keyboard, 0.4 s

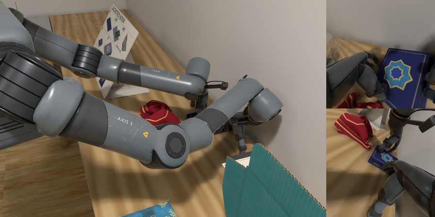R 233 654 827, -3 100 -3, -27 2 96, 96, tips 17 -22 117, 30 116 118, 6 115 120, -19 116 116. L 143 651 981, -3 99 -15, -18 -16 -97, 34, tips 17 -12 110, 27 -82 112, 6 -44 75, -13 -41 67. Base. Camera 1448, 1 54 84, 100 -1 0

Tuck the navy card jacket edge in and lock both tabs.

R> a8 r2 w1 k1 e7 j3 index 0 -1 1 middle 0 1 0 L> f4 x15 thumb 1 0 0 index 0 1 -1
